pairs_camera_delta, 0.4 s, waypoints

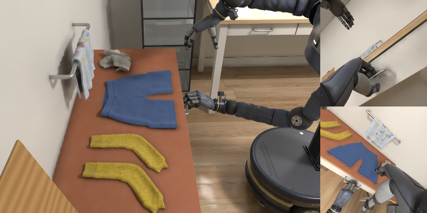R 170 -244 1248, 0 77 63, -100 1 -2, 96, tips 15 -12 123, 21 106 124, 4 106 125, -13 107 122, -28 104 102. L 111 -14 1424, -91 33 24, 41 70 58, 28, tips 15 -25 124, 21 -66 125, 4 -69 125, -12 -67 122, -28 -71 110. Base. Camera 1550, 0 -77 -63

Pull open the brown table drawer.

R: position x=+0 y=+0 z=+0 | L: position x=+0 y=+0 z=+0 grip=-13 thumb thumb_x=+0 thumb_y=-6 thumb_z=+0 index index_x=+0 index_y=+8 index_z=+0 middle middle_x=+0 middle_y=+7 middle_z=+0 ring ring_x=+0 ring_y=+8 ring_z=+0 little little_x=+0 little_y=+9 little_z=+0 | base forward=+0 left=+0 turn_left=+0.0
